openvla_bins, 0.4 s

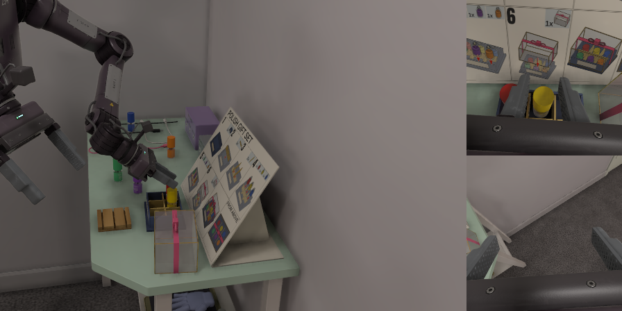R -278 35 779, 62 77 17, -24 39 -89, 110. L -167 67 1336, 75 52 41, 20 42 -89, 34. Base. Camera 741, 6 -91 -42

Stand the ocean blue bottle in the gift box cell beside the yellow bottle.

128 128 128 128 128 128 255 108 82 162 128 124 127 120 128 128 128
